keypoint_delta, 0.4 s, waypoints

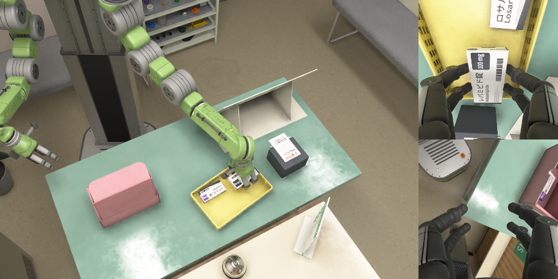R -566 1289 709, 41 91 0, 80 -36 -48, 64, tips 18 -40 147, 18 40 147, -18 41 147, -18 -40 146. L 165 1366 691, 11 99 8, -58 0 82, 52, tips 19 33 147, 18 -36 146, -18 -35 146, -18 34 146. Base. Camera 2266, 2 85 53, 100 -3 0

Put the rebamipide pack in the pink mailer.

R499500501497501501504498497t500500500i500500500m500500500r500500501 L462456510524501490473502497t500491498i500514498m500514497r500487497 B500500500
